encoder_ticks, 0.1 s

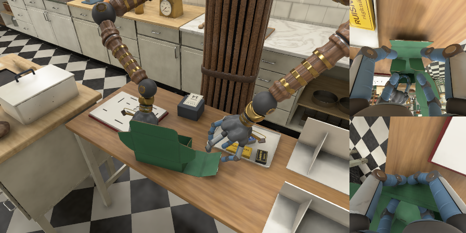R joints 42 77 -125 99 44 -53 -60, 705 -206 34, 36 -1 -93, -71 64 -29, 12, tips 0 -17 173, 14 -2 172, -3 14 173, -16 2 172. L joints 39 97 -137 103 111 -15 -84, 652 139 116, 13 -48 -87, 59 74 -32, 82, tips 0 54 178, 47 0 178, 0 -47 178, -48 0 178. Torso joints 518. Base. Camera 1333 276 863, -69 -33 -65, -41 91 -3
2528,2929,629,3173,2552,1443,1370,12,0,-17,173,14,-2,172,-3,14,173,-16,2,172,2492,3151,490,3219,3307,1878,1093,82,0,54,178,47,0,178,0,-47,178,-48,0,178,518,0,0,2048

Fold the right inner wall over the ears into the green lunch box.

2529,2930,623,3183,2544,1436,1393,0,0,-15,172,8,5,169,1,6,168,-10,-2,169,2512,3124,519,3213,3232,1832,1071,81,0,51,179,49,0,179,0,-49,179,-50,0,179,518,0,0,2048
